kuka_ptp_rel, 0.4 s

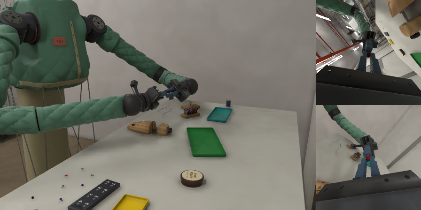R joints 48 37 -67 105 -39 30 -133, 701 87 174, 0 100 0, 65 0 76, 13. L joints 32 49 -44 106 142 -49 -46, 701 127 173, 1 -100 1, 78 0 -62, 11. Torso joints 714. Camera 1408 -906 459, -57 78 -26, 81 59 0

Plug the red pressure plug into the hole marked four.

R: PTP_REL {A1 6.00, A2 3.67, A3 -5.25, A4 1.39, A5 -6.63, A6 0.51, A7 4.14}
R: GRIP(75.9)
L: PTP_REL {A1 0.68, A2 7.00, A3 0.96, A4 3.52, A5 -2.83, A6 1.00, A7 0.48}
L: GRIP(5.8)
